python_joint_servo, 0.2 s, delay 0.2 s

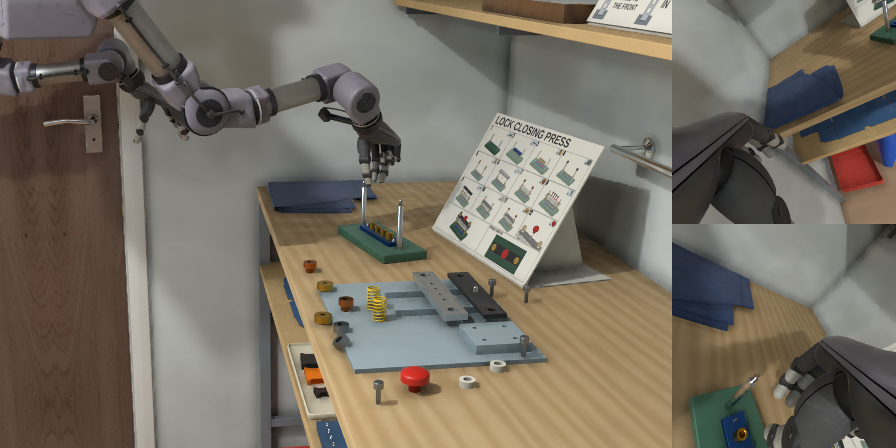R joints 32 -8 70 13 -68 -35, 643 -137 142, 4 1 -100, 81 58 3, 26, tips 15 26 124, 22 68 126, 5 67 125, -11 40 66, -27 38 59. L joints -34 33 137 11 -63 26, 320 340 175, 0 0 -100, -100 0 0, 96, tips 15 12 123, 26 -105 124, 5 -106 125, -16 -106 122, -40 -102 103. Torso joints 605. Base. Camera -332 -1855 589, 44 86 -27, 89 -46 1
right.servo_j([0.551, -0.146, 1.218, 0.234, -1.191, -0.605])
right.gripper.move(0.026)
right.move_thumb(0.015, 0.026, 0.124)
right.move_index(0.022, 0.068, 0.126)
right.move_middle(0.005, 0.067, 0.125)
right.move_ring(-0.011, 0.040, 0.066)
right.move_little(-0.027, 0.038, 0.059)
left.servo_j([-0.592, 0.574, 2.388, 0.199, -1.108, 0.458])
left.gripper.move(0.096)
left.move_thumb(0.015, 0.012, 0.123)
left.move_index(0.026, -0.105, 0.124)
left.move_middle(0.005, -0.106, 0.125)
left.move_ring(-0.016, -0.106, 0.122)
left.move_little(-0.040, -0.102, 0.103)
torso.move(0.605)
base.move(0.000, 0.000, 0.000)

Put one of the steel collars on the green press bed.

right.servo_j([0.553, -0.145, 1.215, 0.235, -1.193, -0.604])
right.gripper.move(0.035)
right.move_thumb(0.015, 0.013, 0.126)
right.move_index(0.024, 0.082, 0.128)
right.move_middle(0.005, 0.055, 0.113)
